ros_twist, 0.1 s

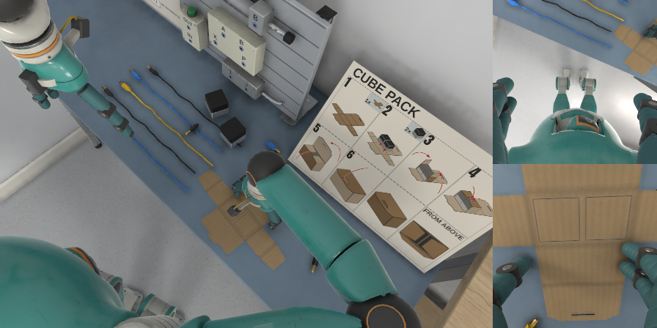R 436 -278 16, 1 1 -100, 44 90 1, 100, tips 0 -58 145, 12 59 146, -12 58 146. L 371 22 328, 0 0 -100, 0 -100 0, 126, tips 0 75 145, 12 -74 147, -12 -74 147. Camera 191 -316 798, 40 12 -91, 40 -92 5

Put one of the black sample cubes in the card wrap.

right_twist: {linear: {x: 0.004, y: 0.002, z: 0.050}, angular: {x: 0.00, y: 0.00, z: 0.00}}
right_gripper: {position: 0.099}
right_thumb: {thumb_x: 0.000, thumb_y: -0.010, thumb_z: 0.000}
right_index: {index_x: 0.000, index_y: 0.000, index_z: 0.000}
right_middle: {middle_x: 0.000, middle_y: 0.000, middle_z: 0.000}
left_twist: {linear: {x: 0.000, y: 0.000, z: 0.000}, angular: {x: 0.00, y: 0.00, z: 0.00}}
left_gripper: {position: 0.126}
left_thumb: {thumb_x: 0.000, thumb_y: 0.000, thumb_z: 0.000}
left_index: {index_x: 0.000, index_y: 0.000, index_z: 0.000}
left_middle: {middle_x: 0.000, middle_y: 0.000, middle_z: 0.000}
